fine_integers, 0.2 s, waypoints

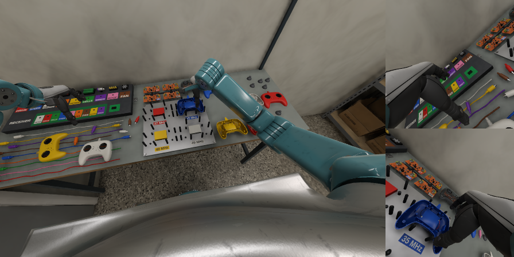R 561 -106 86, 0 4 -100, 100 -4 0, 56, tips 14 -2 124, 15 94 125, 6 44 71. L 529 360 142, 1 0 -100, -100 0 -1, 96, tips 15 12 123, 21 -106 124, 4 -106 125. Base. Camera 140 -12 530, 50 -10 -86, -19 -98 0
56064,-10566,8618,-22446,-21613,-387,5585,1448,-174,12421,1498,9442,12525,632,4381,7113,52864,36007,14157,-22193,22190,-74,9600,1517,1194,12311,2121,-10563,12425,410,-10616,12530,0,0,0

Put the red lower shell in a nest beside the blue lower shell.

53961,-14637,9612,-22319,-21561,-35,5582,1541,-128,12421,1504,9440,12522,632,4347,7304,52862,35980,14165,-22196,22184,-67,9600,1516,1193,12311,2121,-10561,12426,410,-10614,12531,-1,-4,-1
